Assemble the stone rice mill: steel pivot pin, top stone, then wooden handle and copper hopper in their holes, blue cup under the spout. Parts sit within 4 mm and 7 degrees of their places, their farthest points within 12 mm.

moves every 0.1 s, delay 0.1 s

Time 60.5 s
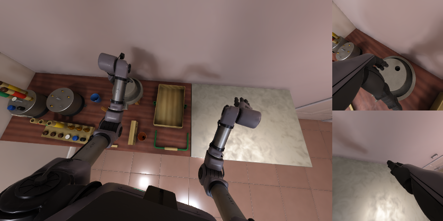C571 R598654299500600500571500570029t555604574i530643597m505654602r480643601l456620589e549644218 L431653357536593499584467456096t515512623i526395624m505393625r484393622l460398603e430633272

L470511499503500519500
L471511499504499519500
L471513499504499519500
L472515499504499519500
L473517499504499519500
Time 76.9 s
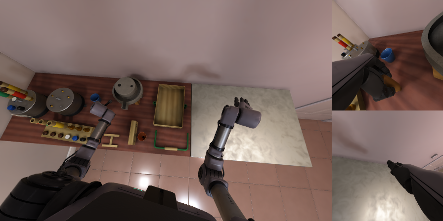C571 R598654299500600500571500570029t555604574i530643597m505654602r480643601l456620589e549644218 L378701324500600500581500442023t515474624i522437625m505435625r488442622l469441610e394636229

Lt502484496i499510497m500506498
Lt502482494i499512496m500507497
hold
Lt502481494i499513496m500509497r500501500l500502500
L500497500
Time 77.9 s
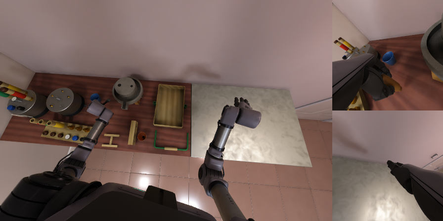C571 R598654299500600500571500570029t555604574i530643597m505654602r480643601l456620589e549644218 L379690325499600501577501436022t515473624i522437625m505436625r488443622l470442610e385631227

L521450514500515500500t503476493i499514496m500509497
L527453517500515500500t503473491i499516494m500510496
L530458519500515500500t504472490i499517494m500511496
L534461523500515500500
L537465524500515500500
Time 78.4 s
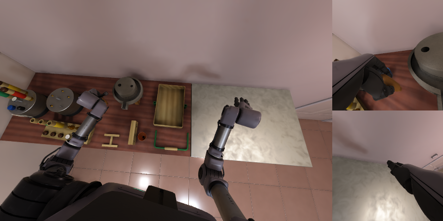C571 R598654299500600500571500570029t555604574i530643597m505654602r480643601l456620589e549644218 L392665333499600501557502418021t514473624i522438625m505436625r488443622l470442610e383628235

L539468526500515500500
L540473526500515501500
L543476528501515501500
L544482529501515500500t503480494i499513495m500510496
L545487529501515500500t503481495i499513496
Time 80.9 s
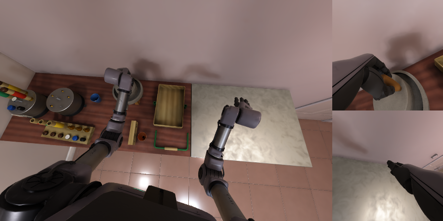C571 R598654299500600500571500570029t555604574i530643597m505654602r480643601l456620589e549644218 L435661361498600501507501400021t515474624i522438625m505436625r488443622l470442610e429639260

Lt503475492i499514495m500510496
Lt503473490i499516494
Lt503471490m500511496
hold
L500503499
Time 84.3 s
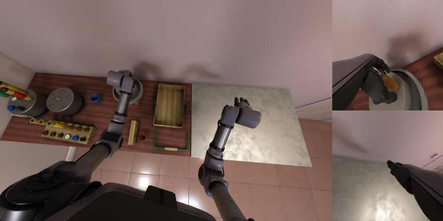C571 R598654299500600500571500570029t555604574i530643597m505654602r480643601l456620589e549644218 L436665361498600501507501400056t515489624i524418625m505418625r486418622l464417610e429640259

L500470500500501500500t500506500i501493500m500493500r499493500l499495500
L501460497500503500500t500509500i501490500m500491500r499490500l499494499
L504461483500508500500t500510500i501491500m500491500r499491500l499494498
L507470466499513500500l499495498
L509488452499516500500
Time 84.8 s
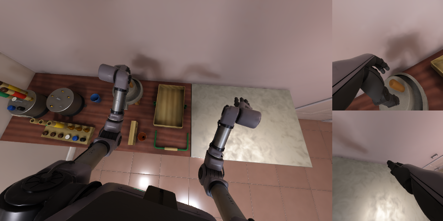C571 R598654299500600500571500570029t555604574i530643597m505654602r480643601l456620589e549644218 L437647354498600501496501400078t515500624i525407625m505406625r485406622l463411609e426639259

L511503447499516499500t500501500
L512513446499515499500
L512518447499515499500
L512522447499515499500
L511524449499515499500
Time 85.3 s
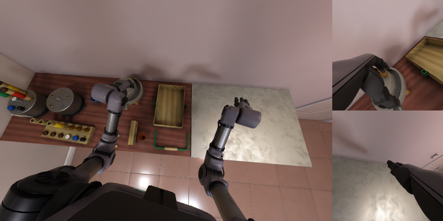C571 R598654299500600500571500570029t555604574i530643597m505654602r480643601l456620589e549644218 L442653326499600501469501405080t515501624i525406625m505406625r485406622l463409608e419645235

L511527449499516500500
L511528450499516500500
L511528451499515499500
L510529452499515499500
L510530455500515499500
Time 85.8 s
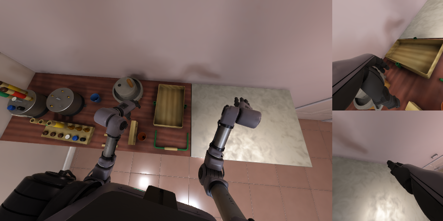C571 R598654299500600500571500570029t555604574i530643597m505654602r480643601l456620589e549644218 L448667300499600501443500418080t515501624i525406625m505406625r485406622l463409608e417643205

L510532454500515499500
L510533455499515500500
L509535457499515500500
L508535462499514499500
L507534468499513499500
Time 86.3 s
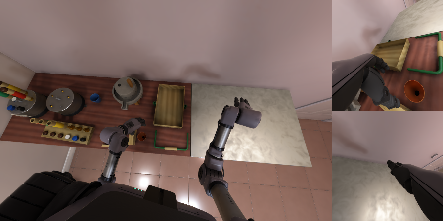C571 R598654299500600500571500570029t555604574i530643597m505654602r480643601l456620589e549644218 L452685277500600500423500436080t515501624i525406625m505406625r485406622l463409608e421635184

L505528477500509500500
L503520488500505500500
L501512495
L500506499
hold
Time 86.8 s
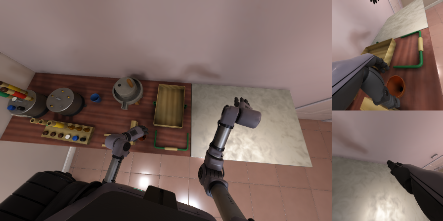C571 R598654299500600500571500570029t555604574i530643597m505654602r480643601l456620589e549644218 L454695270500600500417500444080t515501624i525406625m505406625r485406622l463409608e422633180

L500501500
hold
hold
hold
L500504500
L500509500
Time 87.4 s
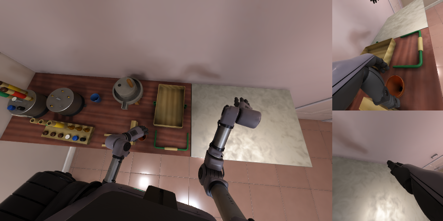C571 R598654299500600500571500570029t555604574i530643597m505654602r480643601l456620589e549644218 L454696270500600500418500443080t515501624i525406625m505406625r485406622l463409608e422633180

L500514500
L500518500
L500518500
L500515500
L500510500
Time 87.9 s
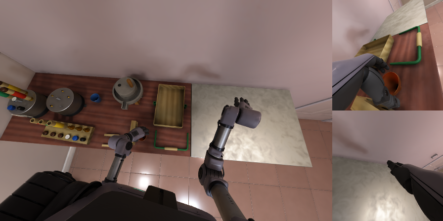C571 R598654299500600500571500570029t555604574i530643597m505654602r480643601l456620589e549644218 L454704270500600500418500443080t515501624i525406625m505406625r485406622l463409608e422634182

L500506500
hold
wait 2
Lt500497500i500504500m500503500r500502499l501504501
Lt500495500i499506500m500505500r500504499l501505501
Lm500505500r500504500l501504500
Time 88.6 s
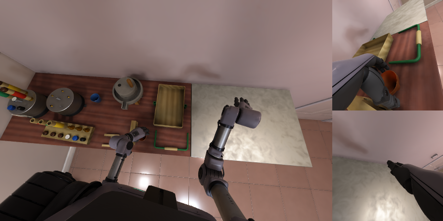C571 R598654299500600500571500570029t555604574i530643597m505654602r480643601l456620589e549644218 L454706270500600500418500443079t515501624i525407625m505406625r485406622l463411609e423635182

Lt500495500i499506500m500505500r501506500l500501499
Lt500495500i499505500m500505500r501505500l500499499
Li499505500m500505500r500505500l500498498
Lt500496500i499505500m500505500r500505500
Lt500496500i500505500m500505500r500505500
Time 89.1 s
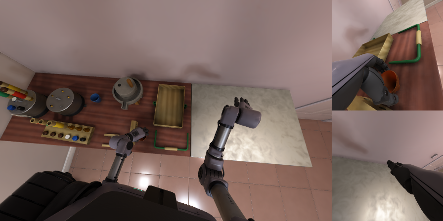C571 R598654299500600500571500570029t555604574i530643597m505654602r480643601l456620589e549644218 L454706270500600500418500443061t515493624i524417625m505415625r486415622l465418611e423635182

Lt500495500i500505500m500505500r500505500l500501499
Lt500499500i500501500m500500499r501506500l501506500
Lt500492500i500503500m500501500
Lt501485499i500506499m500503499
Lt501481498i499509499m500505499
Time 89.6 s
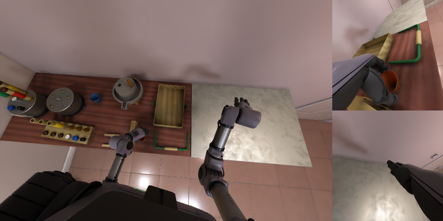C571 R598654299500600500571500570029t555604574i530643597m505654602r480643601l456620589e549644218 L454706270500600500418500443058t515492624i524419625m505417625r487423622l465422609e423635182

hold
Lt501482498i499511499m500507499r500502500l500502500
Lt502483498
hold
hold
L500494500
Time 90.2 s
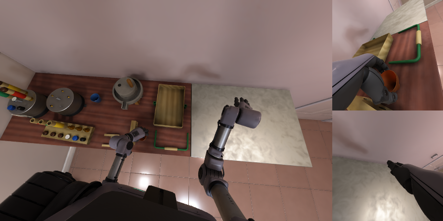C571 R598654299500600500571500570029t555604574i530643597m505654602r480643601l456620589e549644218 L454706270500600500418500443056t515489624i524419625m505418625r487425622l466425609e423635182

L500485501
L497472506501500499500
L493463512502500498500
L488458522502500497500
L484459530502500497500
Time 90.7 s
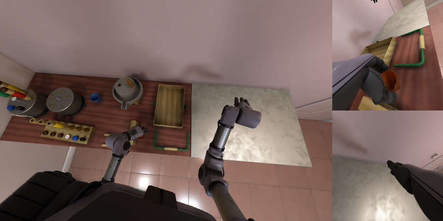C571 R598654299500600500571500570029t555604574i530643597m505654602r480643601l456620589e549644218 L452693273502600502418503443056t515489624i524419625m505418625r487425622l466425609e413634184

L480462537502500497500
L479466540502500497500
L478471541502500497500
L478473543502500497500
L476474545502500497500
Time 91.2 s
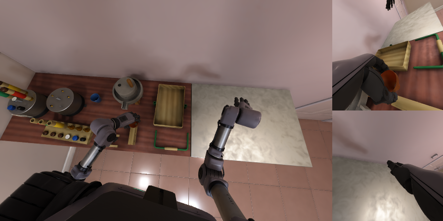C571 R598654299500600500571500570029t555604574i530643597m505654602r480643601l456620589e549644218 L442675294508600505418509444056t515489624i524419625m505418625r487425622l466425609e378624210

L476477545503500496500
L475478546503500496500
L475480547503500497500
L476482546503500497500
L476483547503500497500
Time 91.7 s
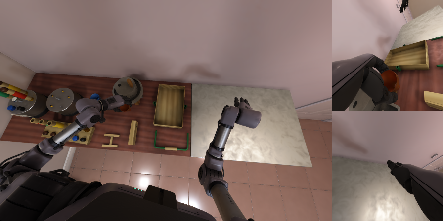C571 R598654299500600500571500570029t555604574i530643597m505654602r480643601l456620589e549644218 L430663319514599509419517444056t515489624i524419625m505418625r487425622l466425609e361603235

L475485547502500497500
L475488547502500497500
L474490549503500497500
L475492548503500498500
L477498544502500498500
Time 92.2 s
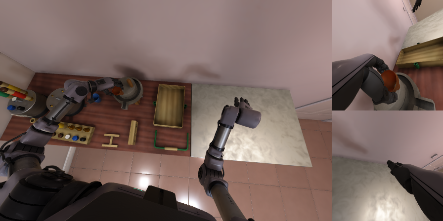C571 R598654299500600500571500570029t555604574i530643597m505654602r480643601l456620589e549644218 L417656345520597513420524445056t515489624i524419625m505418625r487425622l466425609e368609250

L479503540502500498500
L486508528
L492510517501499500500
L496509507
L498505502
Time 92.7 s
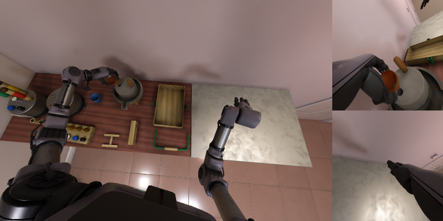C571 R598654299500600500571500570029t555604574i530643597m505654602r480643601l456620589e549644218 L409659360523596515420527446056t515489624i524419625m505418625r487425622l466425609e379614261

L499503500500500500500
hold
L500500500
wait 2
L500505500500500501500
L500510500501500502500
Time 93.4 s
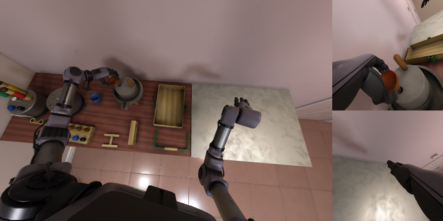C571 R598654299500600500571500570029t555604574i530643597m505654602r480643601l456620589e549644218 L409660361523596515421527446056t515489624i524419625m505418625r487425622l466425609e380615262

L501511500
L500508500
L499504500
L498502499499500501500
L502501501495500507500
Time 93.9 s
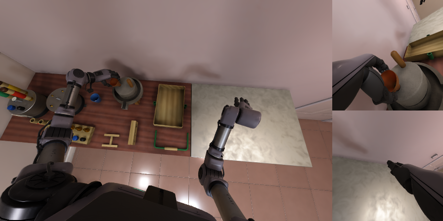C571 R598654299500600500571500570029t555604574i530643597m505654602r480643601l456620589e549644218 L409665361521596516420527446056t515489624i524419625m505418625r487425622l466425609e382617262

L507501505491500512500
L511503508490499515500
L510507507490499515500
L507509504493500510500
L503508502
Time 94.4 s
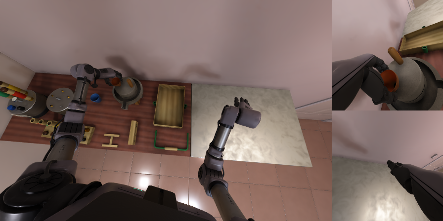C571 R598654299500600500571500570029t555604574i530643597m505654602r480643601l456620589e549644218 L412668362500600501418500443054t515489624i524420625m505419625r487425622l466425609e396622271

hold
hold
hold
hold
L500500500t501491500i500505500m500503500
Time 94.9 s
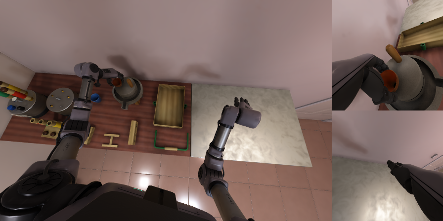C571 R598654299500600500571500570029t555604574i530643597m505654602r480643601l456620589e549644218 L412669363498600500417498444054t515489624i524420625m505419625r487425622l466425609e396622271

Lt500501500i500501500m500501500
Li500499500m500499500r500499500l500499500
hold
L500500500t501500500i500499500m500499500r500498500l500498500
Lt500501500i500499500m500498500r500498500l500498500
Lt500505500i501495500m500495500r499494500l499495500
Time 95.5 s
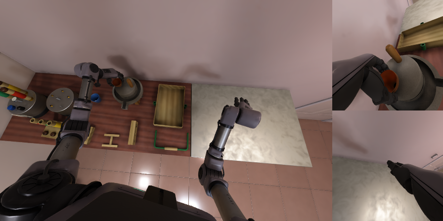C571 R598654299500600500571500570029t555604574i530643597m505654602r480643601l456620589e549644218 L412669363498600500417499444059t515491624i524418625m505417625r487424622l466423609e396622271

Lt500507500i501491500m500492500r499488500l498489500
Lt500509500i501490500m500490500r499484500l497488499
Lt500508500i501491500m500491500r499486500l498490498
Ll499494498
Ll499495498
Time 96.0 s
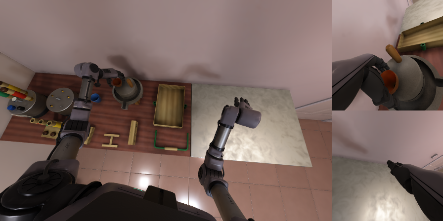C571 R598654299500600500571500570029t555604574i530643597m505654602r480643601l456620589e549644218 L412669363498600500417499444083t515503624i525405626m505404625r485405622l462408608e396622271

hold
Lr500499500
hold
hold
L500494500t500502500i500497500m500497500r500497500l500498499
L500486500
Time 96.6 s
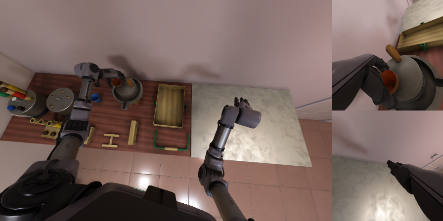C571 R598654299500600500571500570029t555604574i530643597m505654602r480643601l456620589e549644218 L412668363498600500417499444086t515504624i525403625m505403625r485403622l462404606e396622271

L497474499502499501500
L492466498503498502500
L475473494505496504500
L459486491508494506500
L451500488508494506500
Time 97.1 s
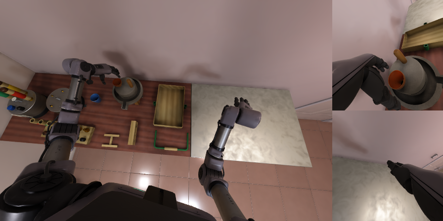C571 R598654299500600500571500570029t555604574i530643597m505654602r480643601l456620589e549644218 L405656361494600506420499440089t515505624i525401625m505401625r485401622l461403606e387618267

L449508489508494506500
L450514490509494507500
L451519489509494507500
L453524489508494507500
L455528490508493508500
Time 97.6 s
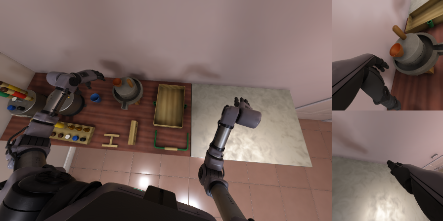C571 R598654299500600500571500570029t555604574i530643597m505654602r480643601l456620589e549644218 L375664356479595522428500430089t515505624i525401625m505401625r485401622l461403606e366605250

L459532491508493509500
L462536491507494508500
L467540493507494508500
L472544494507494509500
L481544495506494509500
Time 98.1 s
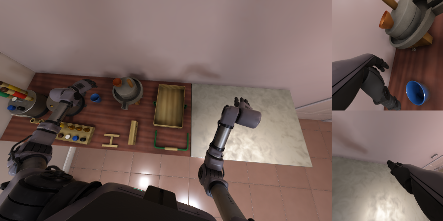C571 R598654299500600500571500570029t555604574i530643597m505654602r480643601l456620589e549644218 L355683353462587531437500422089t515505624i525401625m505401625r485401622l461403606e370614245

L487542497505495508500
L495532499504497505500
L499521500502498503500
L500511501501499502500
L501506501
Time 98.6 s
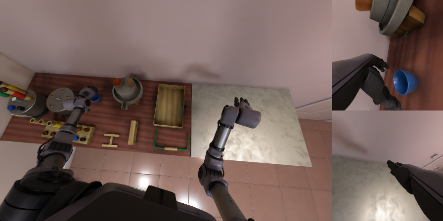C571 R598654299500600500571500570029t555604574i530643597m505654602r480643601l456620589e549644218 L351697352454582533442500419089t515505624i525401625m505401625r485401622l461403606e380623247

hold
L500502500
hold
hold
hold
L501504500
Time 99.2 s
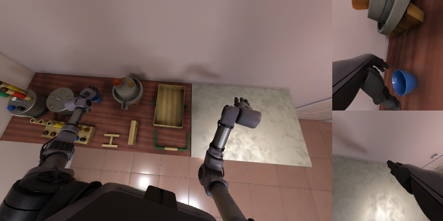C571 R598654299500600500571500570029t555604574i530643597m505654602r480643601l456620589e549644218 L351698352453582533442500419089t515505624i525401625m505401625r485401622l461403606e381624247

L501510500
L500516500
L499520500
L500520500
L501517500
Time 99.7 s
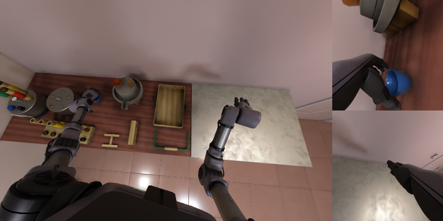C571 R598654299500600500571500570029t555604574i530643597m505654602r480643601l456620589e549644218 L351706352453582534442500419089t515505624i525401625m505401625r485401622l461403606e386626252

L500512500
L500507500
hold
hold
hold
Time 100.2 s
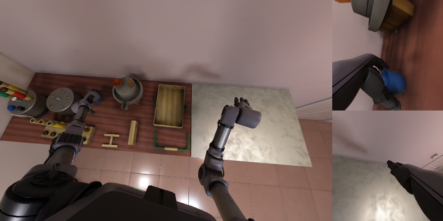C571 R598654299500600500571500570029t555604574i530643597m505654602r480643601l456620589e549644218 L351710352453582533442500419089t515505624i525401625m505401625r485401622l461403606e388626255

Lt500496500i500503500m500503500r500503500l503514504
Lt500495500i500505500m500505500r500505500l503515504
Lt500495500
Lt500495500i500504500m500505500r500505500l501506500
Lt500495500i500505500m500505500r500505500l501504500
Lt500495500m500505500r500505500l501504500
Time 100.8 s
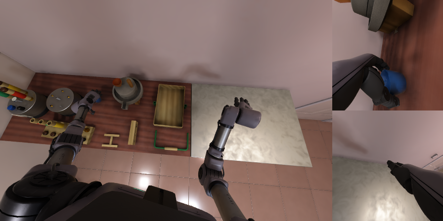C571 R598654299500600500571500570029t555604574i530643597m505654602r480643601l456620589e549644218 L351710352453582533442500419074t515497624i525408626m505408625r485408622l465420609e388626255

Lt500495500i500505500m500505500r500505500l501505500
Lt500495500i500505500m500505500r500505500l501505500
Lt500495500i500505500m500505500r500505500l501505500
Lt500501500i500505500m500500499r500505500l501505500
Lt500497500i500501500m500501500r500504500l498492500
